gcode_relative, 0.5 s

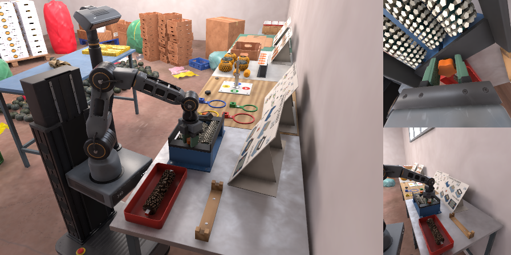R 408 187 116, 0 0 -100, 97 -26 0, 34. Base. Camera 907 -654 757, -44 74 -51, 87 50 -1

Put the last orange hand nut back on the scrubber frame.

G91 G1 X0.6 Y0.4 Z0.8 A-0.4 B-0.1 C-29.6 S49.2
